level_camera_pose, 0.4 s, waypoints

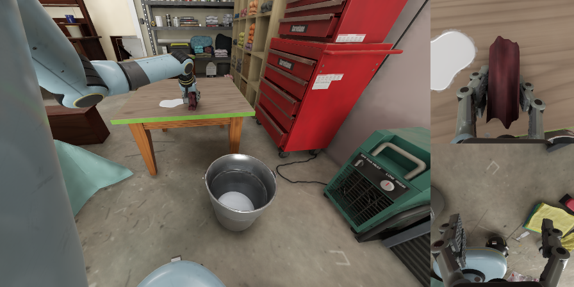R 548 280 108, -2 100 -3, 69 0 -72, 104. L -115 289 718, 3 82 57, 100 0 -4, 35. Head 46 39. Camera 785, 0 63 78, 100 0 0
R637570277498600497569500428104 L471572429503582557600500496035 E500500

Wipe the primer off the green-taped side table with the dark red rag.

R637570277498600498570500428104 L459573430502583556600500497027 E500501
